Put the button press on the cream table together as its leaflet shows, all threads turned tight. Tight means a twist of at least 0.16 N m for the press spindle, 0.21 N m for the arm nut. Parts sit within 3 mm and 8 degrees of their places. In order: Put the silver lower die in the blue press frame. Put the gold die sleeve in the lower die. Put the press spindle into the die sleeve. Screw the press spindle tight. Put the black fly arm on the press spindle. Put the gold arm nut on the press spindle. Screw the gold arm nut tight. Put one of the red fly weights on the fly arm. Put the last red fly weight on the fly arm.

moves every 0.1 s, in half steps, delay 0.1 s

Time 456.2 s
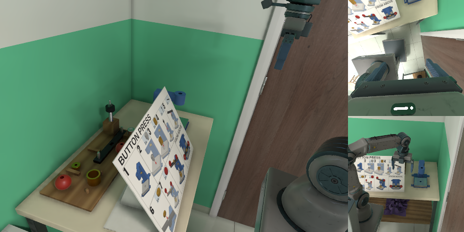C532 R585544412500600500543500590110e614482328

hold
R500494500
R500480500e500482500
R500466500e500464500
R500462500e500454500
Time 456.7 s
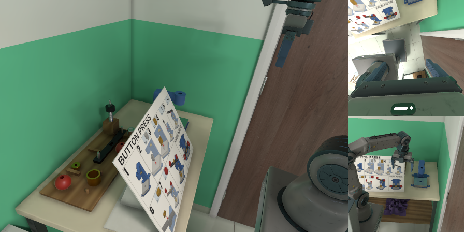C532 R585541412499600500543500590110e614481328

R500470500e500464500
R500482500
hold
R500500500
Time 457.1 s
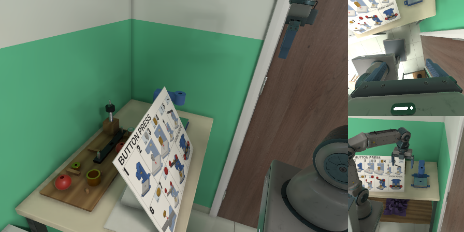C532 R585536412500600500543500590110e614473328

hold
hold
B504500504
B515500515
B531501532
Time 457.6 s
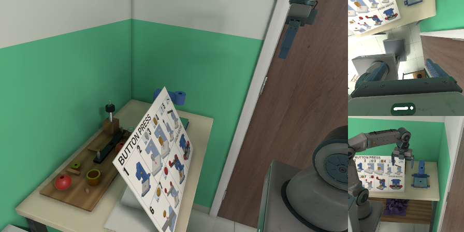C532 R585536412499600500543500590110e614474328

B545502546
R491500501 B550502551
B545502545
B533501533
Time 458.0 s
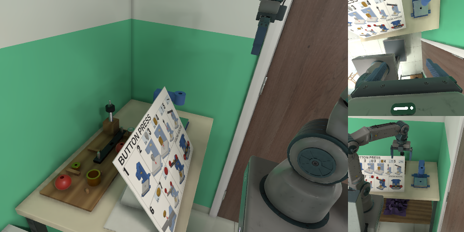C532 R560536414500600500533500594110e599474334

B516500515
R507500501
hold
hold
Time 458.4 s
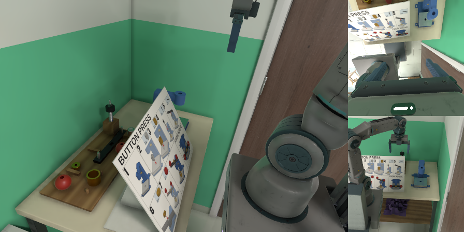C532 R547536414500600500527500596110e591474337

R496500500
hold
hold
hold
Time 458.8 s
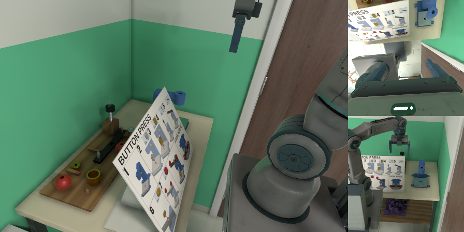C532 R548536414500600500527500596110e591474337

hold
hold
hold
R494482501
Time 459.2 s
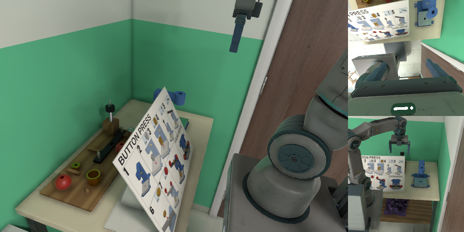C532 R548536414499600500527500596110e591474337

R481464503
R451458506
R421466509
R399484512
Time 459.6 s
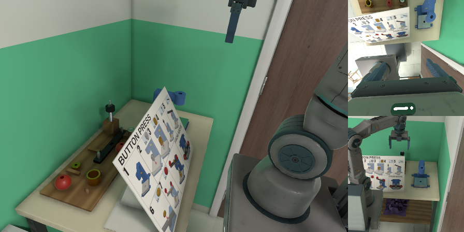C532 R541529415499600500527500596110e589473339

R393506513
R395526512
R399540512
R402550512
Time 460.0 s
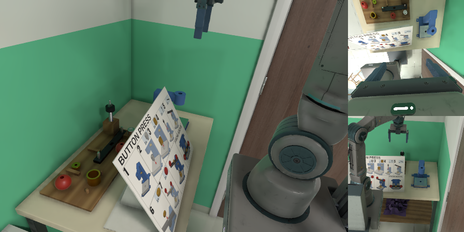C532 R522530417500600499527501596110e577473347

R405556510
R407558509503498501500
R408560511
R410562510
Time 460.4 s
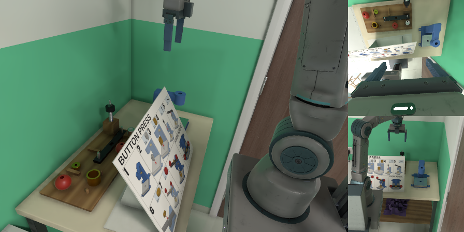C532 R500543419500600500526500596110e563475354

R408562511
R410562510
R410562510500500500500
R409562509
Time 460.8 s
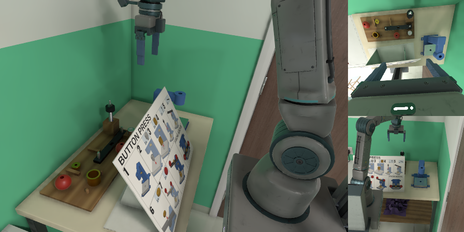C532 R482556421500600500527500596110e548479361

R407560509
R414556510
R425552509
R445538507
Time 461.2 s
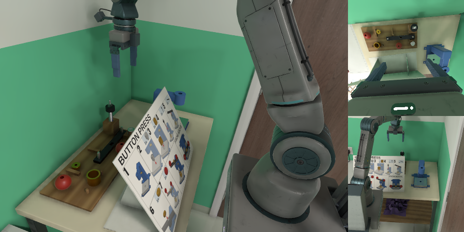C532 R465567422501600500527500596110e532488368

R463524504
R483510502
hold
R500500500
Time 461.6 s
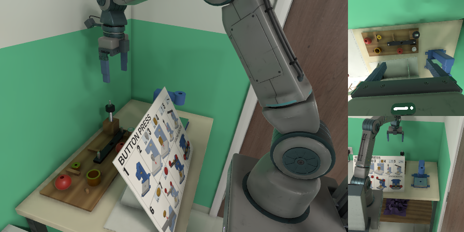C532 R457573423500600500527500596110e525494371

hold
hold
R501500502500516500460
R504504503500534500460
R509534509500552500460
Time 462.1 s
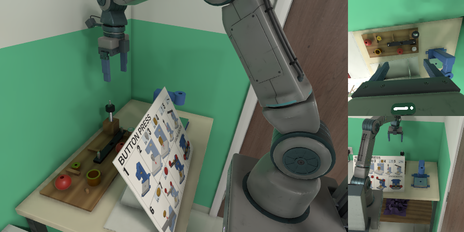C532 R457573423500600500533500594080e525494371

R516570516501562502478
R519598522500558500500
R519606522500548500500
R520610521500536500500
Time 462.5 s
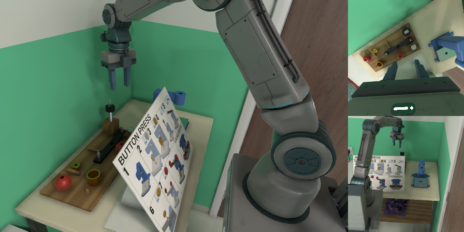C532 R460588427500600500567500574048e522496371

R520610521501530502500
R519610522501526502500
R518610520500524500500
R517604518500522500500
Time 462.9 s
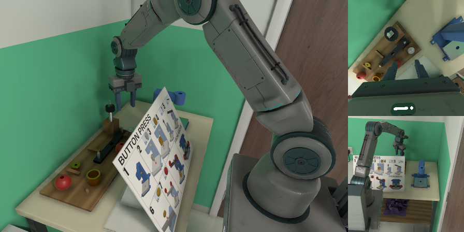C532 R464611431500600500582500557048e516504376

R516594516500520500500
R511570512501516502500
R509546509501510502500
R504520503
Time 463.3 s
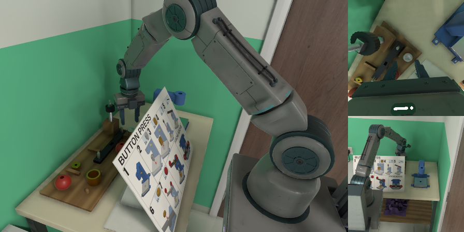C532 R467628434500600500589500546048e511513382

hold
hold
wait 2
R501514502
R502528504
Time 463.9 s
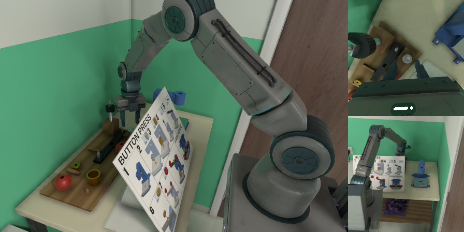C532 R467630434499600500589501545048e510514382

R504544503
R504548503
R503542501
R501528502
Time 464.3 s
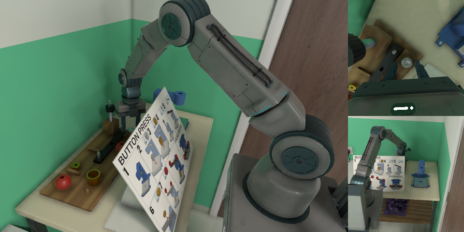C532 R468636435500600500589500545048e508518385

R500514500
hold
hold
hold
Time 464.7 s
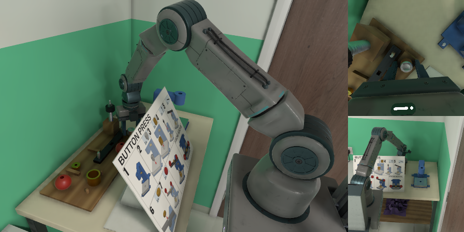C532 R468642435499600500589501545048e507521386

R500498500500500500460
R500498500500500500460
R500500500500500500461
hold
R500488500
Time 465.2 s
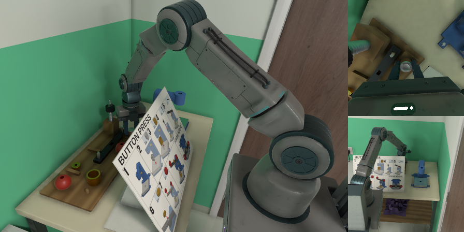C532 R468642435500600500589500545031e507521386

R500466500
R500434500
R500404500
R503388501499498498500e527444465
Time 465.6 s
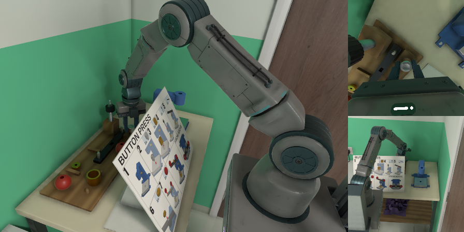C532 R468635435499600500589501545033e509517384

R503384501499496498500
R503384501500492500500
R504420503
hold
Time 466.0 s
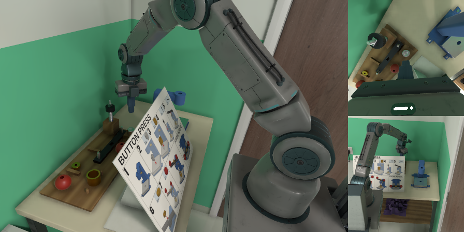C532 R468612435499600500588501548000e516505378

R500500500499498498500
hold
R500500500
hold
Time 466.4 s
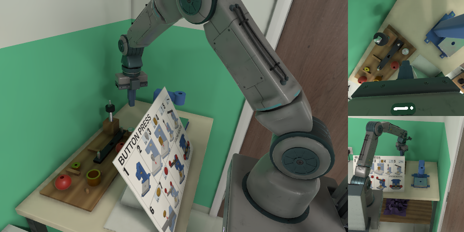C532 R468607435500600500587500550000e517503377

R500500500500500500540
R500486500500500500540
R500464500500500500536
R497434504
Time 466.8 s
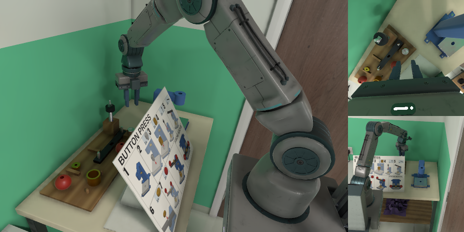C532 R468607435500600500587500550040e517503377

R495408507
R488396516
R475396525
R453430530
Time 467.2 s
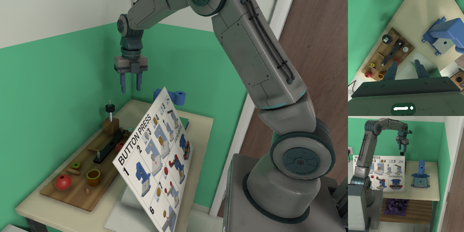C532 R467590437499600500587501550048e521499375

R428482528
R437542514
R470588498
R507608487
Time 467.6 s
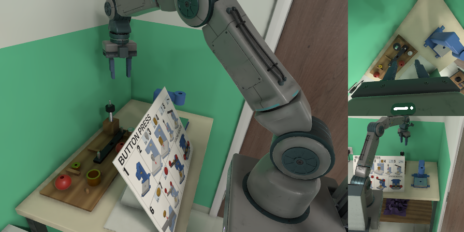C532 R457582442500600500587500550048e515506380

R525612484
R532612483
R536610483
R538604482
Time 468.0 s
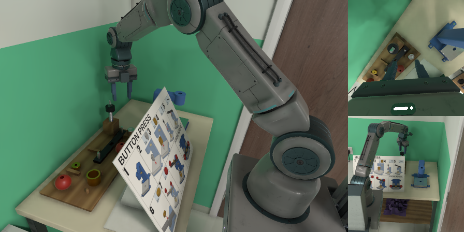C532 R459606439500600500587500550048e513510380

R536598483
R529580486
R520554491
R512528493
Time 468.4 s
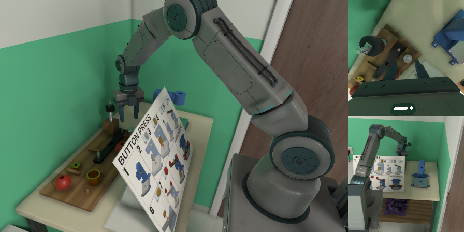C532 R466626436500600500587500550048e511513382

R505512497
hold
hold
hold
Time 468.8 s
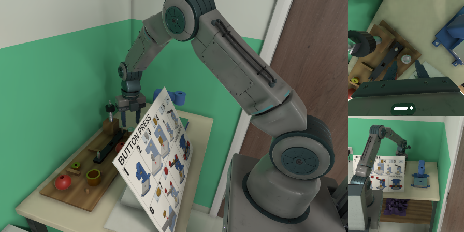C532 R467630435500600500587500550048e510514383

R501512502
R501528502
R503544501
R502548499
R502540499
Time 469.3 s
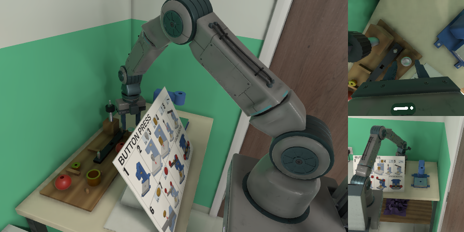C532 R468635435500600500587500550048e509517384

R500528500
R500514500
hold
hold
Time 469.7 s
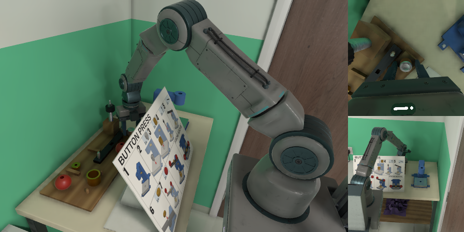C532 R468642435500600500587500550048e508521386

R500500500500500500460
R500500500500500500460
R500500500500500500460
R500500500500500500490
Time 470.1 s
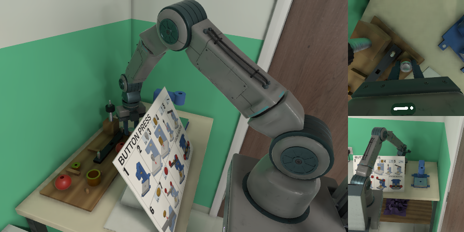C532 R468642435500600500587500550031e508521386

R500496500500500500490
R500478500500500500490
R500452500
R500420500
R502396499500498500500
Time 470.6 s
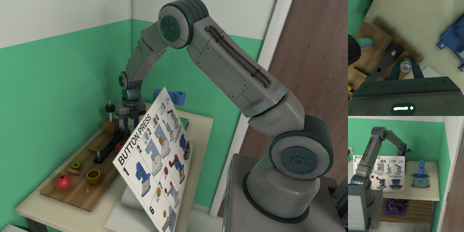C532 R468637435500600500587500549031e509518385

R502384504500496500500
R503382505499494498500e529448470
R501384506499490498500
R502384508500488500500
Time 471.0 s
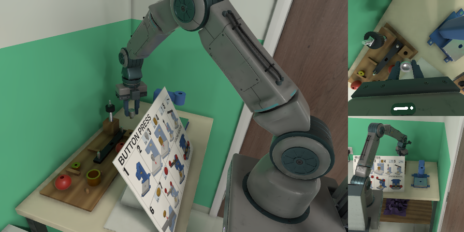C532 R468618435499600500586501551031e515507380

R509384513500484500500
R521388518500480500500
R544404522500476500500
R572424527500476500500
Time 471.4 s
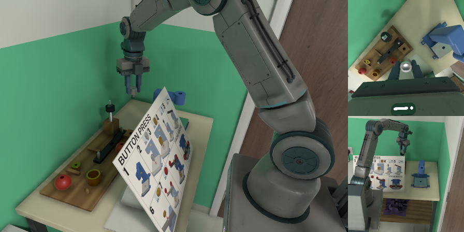C532 R470591438500600500579500561031e523498376

R595448532499476498500
R605466534499478498500
R609480532500480500500
R610488531500482500500
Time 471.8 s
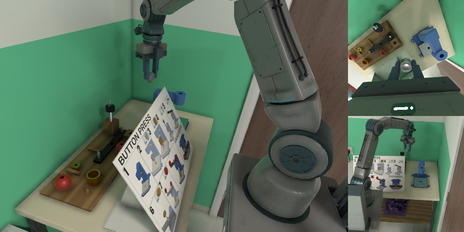C532 R487580444500600500567500574031e535490376

R612498530500484500500
R612508530499484498500
R609524529499484498500
R604538528500482500500
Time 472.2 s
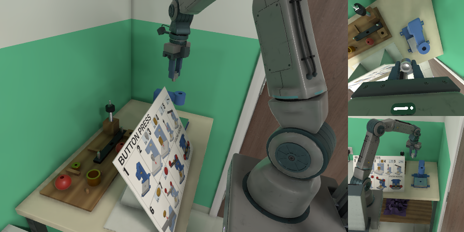C532 R510579451500600500558500582031e545485378

R591558525500482500500
R580574522500480500500
R564590517502482499500
R553600514502482499500
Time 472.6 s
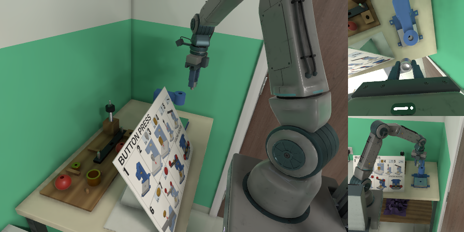C532 R530590456500600499546501589031e551486384

R540606510500484500500
R529610507500484500500
R519612506500486500500
R513612502500488500500
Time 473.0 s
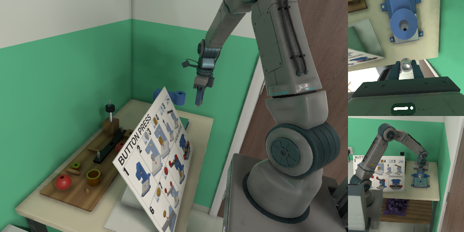C532 R539612459500600500535500594031e550493395

R506606503500490500500
R504596503502492499500
R500578500
R499562498
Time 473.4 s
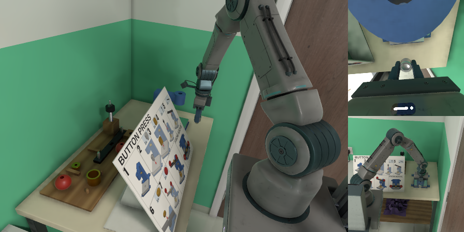C532 R540634460500600500528500596031e548505407

R499542498
R500526500
hold
hold
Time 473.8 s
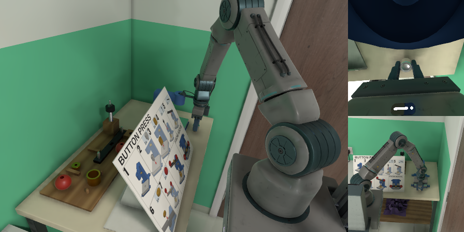C532 R540644459500600500528500596031e547511412

hold
hold
R500500500500500500523
hold
hold
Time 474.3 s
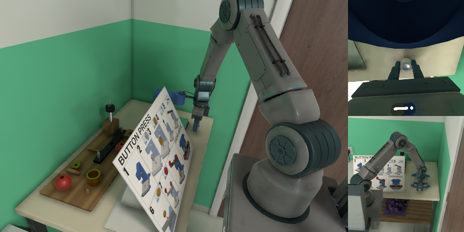C532 R540645460500600500528500596036e547511413

hold
R502500499499500503500
R499502498502500512500
R499502498506500524500e567490514
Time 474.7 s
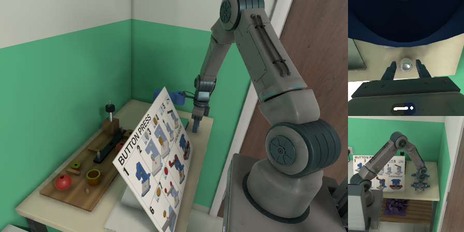C532 R540645460500600500528500596054e548511413

R500500500509498534500
R500500500512498539500
R498498501512500543500
R497498499513500545500
